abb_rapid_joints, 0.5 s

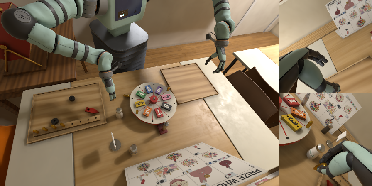R joints 85 87 -112 136 45 -78 140, 408 -327 99, 3 -2 -100, 92 -39 3, 5, tips 13 30 105, 18 47 105, 3 48 106. L joints 96 64 -98 86 -88 32 -158, 622 192 192, -7 -29 -96, -97 26 -1, 57, tips 13 -4 104, 18 -74 105, 4 -74 105. Torso joints 217. Base. Camera 765 -479 706, -40 39 -83, 62 78 7
T_ROB_R: MoveAbsJ [85.1,87.0,-112.0,135.9,44.8,-78.0,139.5], vmax, fine, tool0;
T_ROB_R: g_MoveTo 5.1;
T_ROB_R: Set_thumb [12.9,30.0,104.7];
T_ROB_R: Set_index [17.9,47.4,105.2];
T_ROB_R: Set_middle [3.4,48.0,105.8];
T_ROB_L: MoveAbsJ [95.7,64.5,-98.4,85.9,-88.2,32.4,-158.1], vmax, fine, tool0;
T_ROB_L: g_MoveTo 57.4;
T_ROB_L: Set_thumb [12.7,-4.2,104.3];
T_ROB_L: Set_index [17.7,-74.2,105.0];
T_ROB_L: Set_middle [3.7,-74.3,105.4];
Set_torso [217.3];
Set_base [0.0,0.0,0.0];

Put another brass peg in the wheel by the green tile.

T_ROB_R: MoveAbsJ [89.8,63.5,-107.1,135.6,56.5,-93.4,147.2], vmax, fine, tool0;
T_ROB_R: g_MoveTo 0.0;
T_ROB_R: Set_thumb [13.0,39.9,101.5];
T_ROB_R: Set_index [17.2,41.7,103.0];
T_ROB_R: Set_middle [3.9,43.4,103.7];
T_ROB_L: MoveAbsJ [95.6,64.4,-98.4,85.9,-88.2,32.4,-158.1], vmax, fine, tool0;
T_ROB_L: g_MoveTo 57.9;
T_ROB_L: Set_thumb [12.8,-4.2,104.2];
T_ROB_L: Set_index [17.6,-74.4,105.0];
T_ROB_L: Set_middle [3.8,-74.5,105.4];
